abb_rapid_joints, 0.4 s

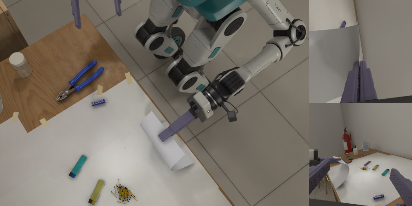R joints 40 48 -62 131 26 -17 -132, 422 46 237, 45 89 -7, 85 -45 -29, 128. L joints -34 32 34 123 -123 26 76, 465 460 136, 97 0 -24, 24 0 97, 2. Torso joints 302. Camera 694 789 1280, -22 -35 -91, -82 58 -3
T_ROB_R: MoveAbsJ [39.8,48.3,-62.5,131.1,26.4,-16.5,-132.5], vmax, fine, tool0;
T_ROB_R: g_MoveTo 128.0;
T_ROB_L: MoveAbsJ [-33.5,31.7,33.5,123.0,-122.8,26.5,75.8], vmax, fine, tool0;
T_ROB_L: g_MoveTo 1.6;
Set_torso [301.7];

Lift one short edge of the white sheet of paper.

T_ROB_R: MoveAbsJ [39.7,48.3,-62.5,131.1,26.3,-16.4,-132.5], vmax, fine, tool0;
T_ROB_L: MoveAbsJ [-36.0,43.2,16.4,110.3,-111.1,-6.9,66.5], vmax, fine, tool0;
T_ROB_L: g_MoveTo 0.0;
